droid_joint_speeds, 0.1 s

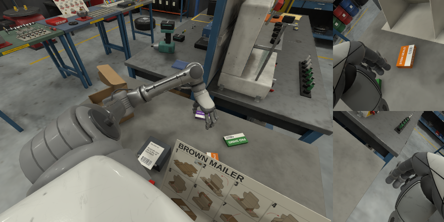R joints 86 95 -98 136 59 -40 53, 551 -318 306, 0 0 -100, 93 38 0, 79, tips 11 3 134, 25 98 135, 6 99 135, -11 100 131. L joints 25 49 -15 107 90 -92 -60, 545 292 143, 4 -1 -100, 16 99 0, 91, tips 10 3 134, 25 -105 136, 7 -105 136, -11 -105 131. Torso joints 801. Base. Head 48 47. Camera 108 59 700, 46 51 -73, 74 -67 0

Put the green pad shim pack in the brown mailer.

[0.00, 0.00, 0.00, 0.00, 0.00, 0.00, 0.00, 0.24, 0.000, 0.000, 0.000, 0.000, 0.000, 0.000, 0.000, 0.000, 0.000, 0.000, 0.000, 0.000, 0.59, -0.39, -0.41, -0.58, -0.05, -0.15, -0.24, 0.12, 0.000, 0.000, 0.000, 0.000, 0.000, 0.000, 0.000, 0.000, 0.000, 0.000, 0.000, 0.000, 0.000, 0.000, 0.000, 0.00, 0.00, 0.00]
